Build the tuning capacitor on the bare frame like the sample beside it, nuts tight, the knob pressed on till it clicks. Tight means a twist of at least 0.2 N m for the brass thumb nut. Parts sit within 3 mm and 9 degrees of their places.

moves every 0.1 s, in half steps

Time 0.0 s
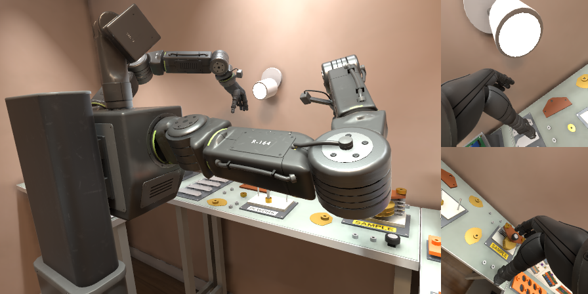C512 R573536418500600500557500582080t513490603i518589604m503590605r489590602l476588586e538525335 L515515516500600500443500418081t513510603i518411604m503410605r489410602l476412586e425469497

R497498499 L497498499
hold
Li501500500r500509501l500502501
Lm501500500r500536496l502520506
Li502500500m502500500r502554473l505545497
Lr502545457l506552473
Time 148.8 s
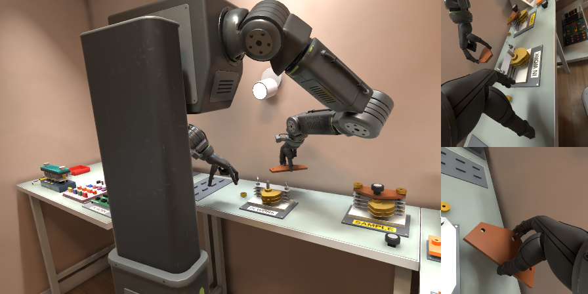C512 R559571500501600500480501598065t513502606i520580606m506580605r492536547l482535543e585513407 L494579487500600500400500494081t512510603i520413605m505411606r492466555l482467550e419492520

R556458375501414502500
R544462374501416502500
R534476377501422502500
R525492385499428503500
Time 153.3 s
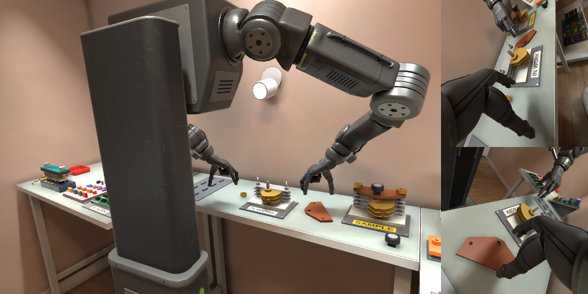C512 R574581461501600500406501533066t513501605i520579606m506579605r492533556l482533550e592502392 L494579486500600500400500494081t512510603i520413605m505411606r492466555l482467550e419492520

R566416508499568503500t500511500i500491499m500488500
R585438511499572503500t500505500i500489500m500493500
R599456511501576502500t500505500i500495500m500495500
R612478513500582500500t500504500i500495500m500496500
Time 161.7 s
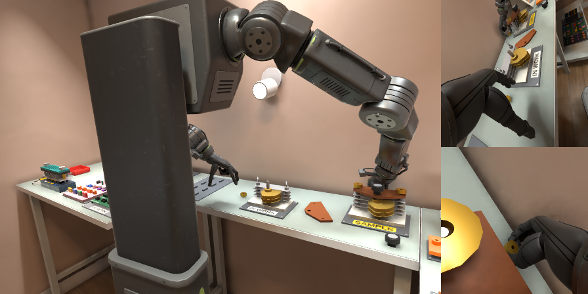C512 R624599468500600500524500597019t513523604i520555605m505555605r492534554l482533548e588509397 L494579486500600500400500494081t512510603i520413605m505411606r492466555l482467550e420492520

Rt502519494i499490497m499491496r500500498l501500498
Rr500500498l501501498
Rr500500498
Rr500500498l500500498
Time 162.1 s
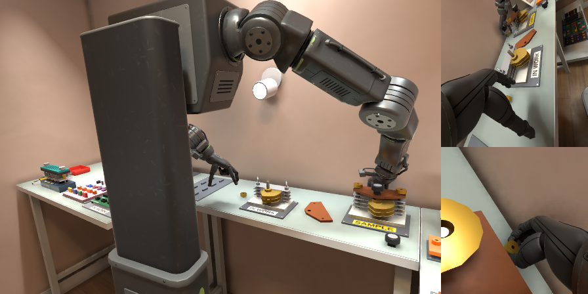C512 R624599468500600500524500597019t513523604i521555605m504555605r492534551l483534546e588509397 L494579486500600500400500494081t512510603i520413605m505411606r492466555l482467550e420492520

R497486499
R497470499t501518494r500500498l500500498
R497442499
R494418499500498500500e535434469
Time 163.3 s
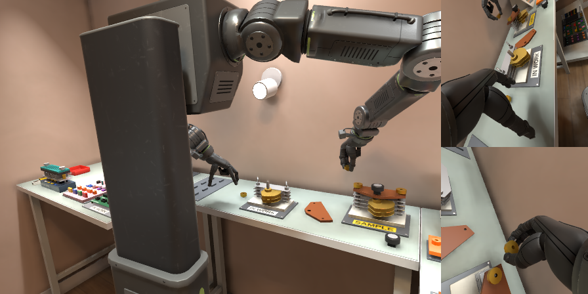C512 R598564465501600500498500600019t513523604i520555605m504555605r491535547l482535543e596484378 L494579486500600500400500494081t512510603i520413605m505411606r492466555l482467550e420492520

R436468493
hold
R485492498501498502500
hold
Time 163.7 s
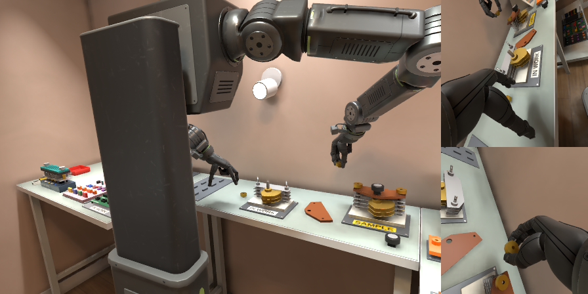C512 R593562464500600500494500600019t513523604i520555605m504555605r491535547l482535543e596482376 L494579487500600500400500494081t512510603i520413605m505411606r492466555l482467550e420492520

hold
hold
hold
B500497499
B498487494
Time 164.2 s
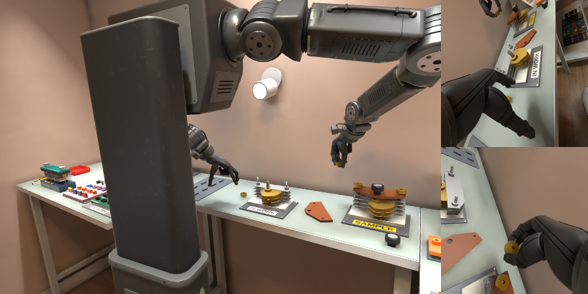C512 R593561463500600500494500600019t513523604i520555605m504555605r491535547l482535543e596481375 L495579486500600500400500494081t512510603i520413605m505411606r492466555l482467550e420492520

B496474487
B495464482
Rt501516495i499491497m501492497r500501500 B496463482
Rt500512497i499493498m501494498 B497472486
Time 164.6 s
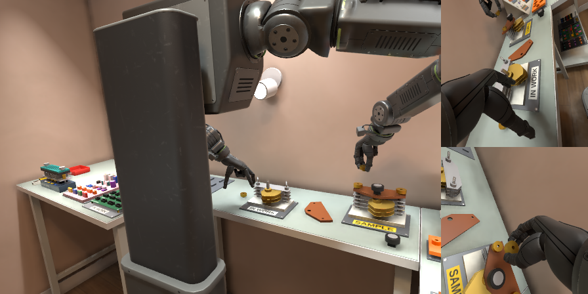C512 R608562448500600500499500600019t512523604i520554605m505555605r491536547l482535543e605481362 L511579476500600500400500499081t512510603i520413605m505411606r492466555l482467550e435493515

B498487494
R485494510
hold
hold
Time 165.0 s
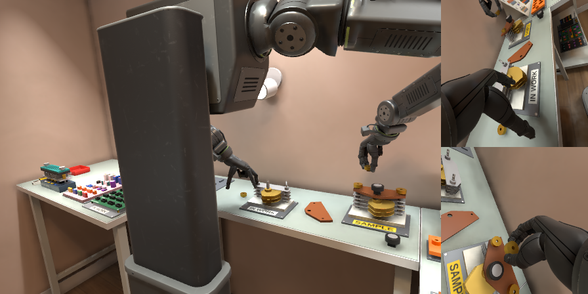C512 R607561448500600500499500600019t511523605i520554605m506555605r491536547l482535543e607482359 L510579476500600500400500499081t512510603i520412605m505411606r492466555l482467550e438492513

hold
Rt502514496
hold
hold
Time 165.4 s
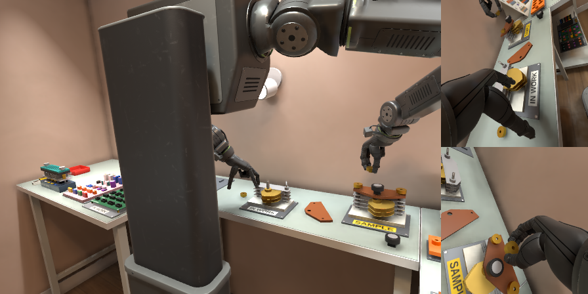C512 R609562447500600500500500600019t511523604i520554605m506555605r491536547l482535543e607481359 L512579475500600500400500499081t512510603i520412605m505411606r492466555l482467550e439493513

hold
hold
hold
Rt503514496
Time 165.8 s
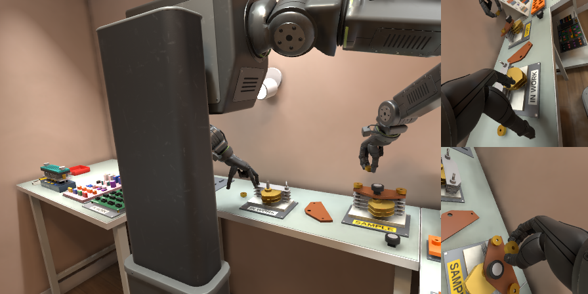C512 R608561447500600500499500600019t511523604i520554605m506555605r491536547l482535543e607482359 L511579475500600500400500499081t512510603i520412605m505411606r492466555l482467550e439492513

hold
hold
hold
hold
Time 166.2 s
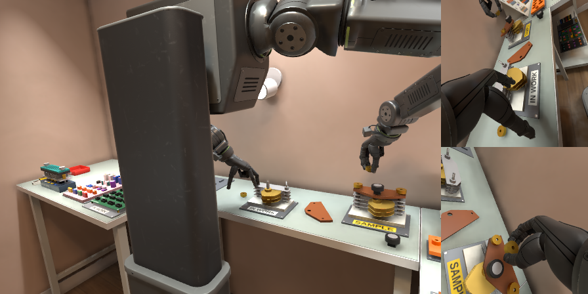C512 R608562447500600500500500600019t512523604i520554605m506555605r491536547l482535543e607482359 L512579475500600500400500499081t512510603i520412605m505411606r492466555l482467550e439492513

hold
hold
hold
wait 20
Rt503513496
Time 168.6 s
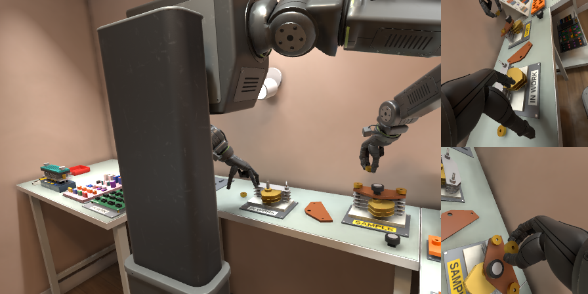C512 R608562447500600500500500600019t513523604i520554605m506555605r491536547l482535543e607482359 L511579475500600500400500499081t512510603i520412605m505411606r492466555l482467550e439492513

hold
hold
hold
hold
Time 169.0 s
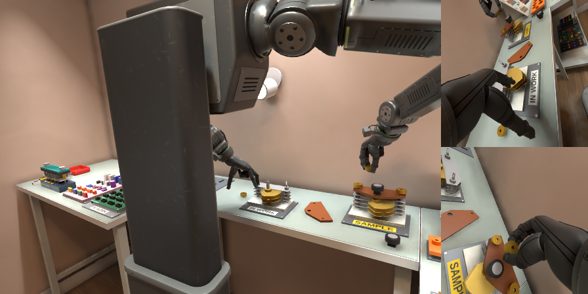C512 R608562447500600500500500600019t514523604i520554605m506555605r491536547l482535543e607482359 L511579475500600500400500499081t512510603i520412605m505411606r492466555l482467550e439492513

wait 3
L511492488t500499501i500499500m500501500
L526486474500502500500
L555492452500504500500
L576506433500506500500e598532486
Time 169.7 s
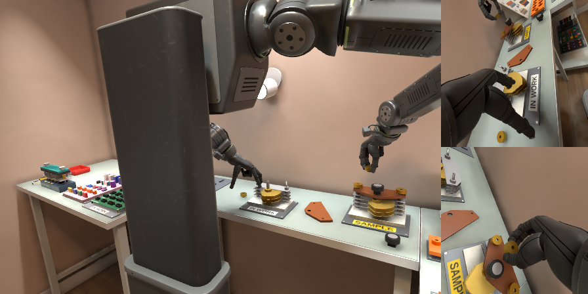C512 R608562447500600500500500600019t514523604i520554605m506555605r491536547l482535543e607482359 L514578473500600500400500500081t512510603i520412605m505411606r492466555l482467550e443493513

L596520423500506500500e616544475
Rt500513497 L606526424499506498500e624544465
L616532437499508498500e623538456
L625534455501508497500e614538448
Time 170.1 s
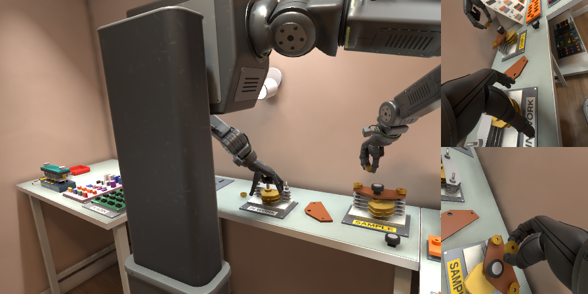C512 R608562447500600500500500600019t513523604i520554605m506555605r491536547l482535543e607482359 L530581462499600500400499503081t512509604i520412605m505411606r492466555l482467550e463500508

L635534475501508497500e597544440
L640536490501508497500e592538436
L637534504499508498500t500501500e596522435
L629532514e595510433
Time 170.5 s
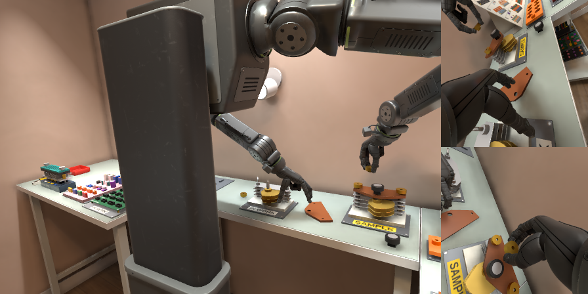C512 R608562447500600500499500600019t513523605i520554605m506555605r491536547l482535543e607482359 L555589457499600500400499508081t512509604i520412605m505411606r492466555l482467550e480506498

L608522518501504497500e576508441
L579516517e551512449
L545508512501502497500e528512469
hold
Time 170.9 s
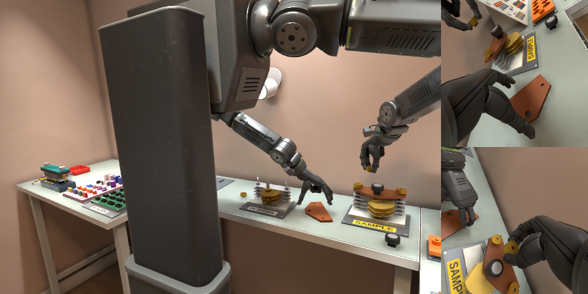C512 R609562447500600500500500600019t513523605i520554605m506555605r491536547l482535543e607481359 L570592460500600500401500510081t512510603i520412605m505411606r492466555l482467550e490507490

hold
hold
hold
hold
Rt502514496i499494498
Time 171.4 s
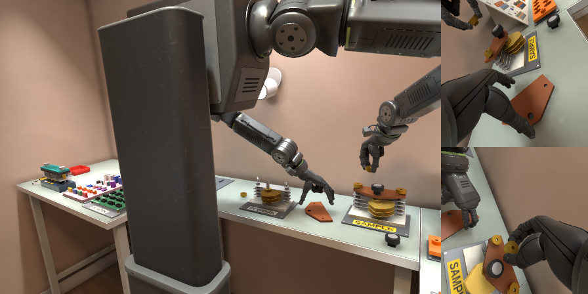C512 R608562447500600500499500600019t513523605i520554605m506555605r491536547l482535543e607482359 L571592460500600500401500511081t512510603i520412605m505411606r492466555l482467550e490508489

hold
L494498501
hold
hold
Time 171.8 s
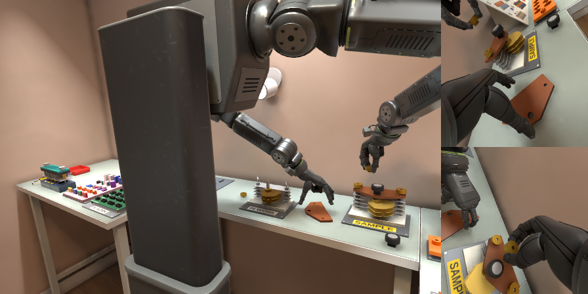C512 R608562447500600500500500600019t513523604i520554605m506555605r491536547l482535543e607482359 L571592460500600500401500511081t512510603i520412605m505411606r492466555l482467550e490508489

hold
hold
L497508499
L497518499e499518484
L497526499e499524479
